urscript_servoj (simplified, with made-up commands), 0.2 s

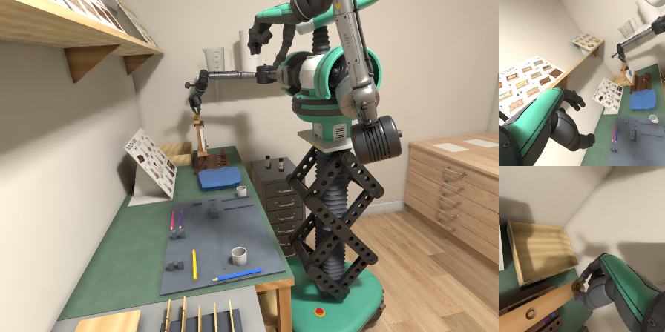R joints 91 80 -85 71 57 -70 48, 485 -674 1065, -6 -7 -100, 58 -81 2, 6, tips 14 31 124, 16 60 125, 6 44 75, -10 40 66, -21 39 60. L joints 29 58 41 121 117 -99 -8, 300 304 1325, 30 -40 -87, -51 70 -50, 57, tips 15 -11 124, 23 -83 126, 6 -82 126, -10 -40 66, -21 -39 59. Torso joints 322. Base. Camera 488 1038 1315, -16 -93 -34, -98 19 -8
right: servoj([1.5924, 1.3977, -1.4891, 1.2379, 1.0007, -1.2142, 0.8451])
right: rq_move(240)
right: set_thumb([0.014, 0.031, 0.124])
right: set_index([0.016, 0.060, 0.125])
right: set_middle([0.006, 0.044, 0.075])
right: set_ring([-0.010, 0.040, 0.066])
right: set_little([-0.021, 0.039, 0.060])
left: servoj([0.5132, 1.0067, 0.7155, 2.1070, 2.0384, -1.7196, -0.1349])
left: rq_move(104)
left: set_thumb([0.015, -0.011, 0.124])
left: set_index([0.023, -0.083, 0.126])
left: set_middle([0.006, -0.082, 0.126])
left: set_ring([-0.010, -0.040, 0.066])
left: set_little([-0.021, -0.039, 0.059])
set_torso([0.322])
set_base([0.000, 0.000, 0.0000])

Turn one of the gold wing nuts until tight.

right: servoj([1.5803, 1.3952, -1.4779, 1.2310, 0.9932, -1.2427, 1.0086])
right: rq_move(255)
right: set_thumb([0.017, 0.036, 0.123])
right: set_index([0.015, 0.060, 0.125])
right: set_little([-0.022, 0.040, 0.060])
left: servoj([0.5146, 1.0093, 0.7113, 2.1079, 2.0382, -1.7161, -0.1339])
left: set_little([-0.021, -0.040, 0.059])
set_base([0.000, 0.000, -0.0003])
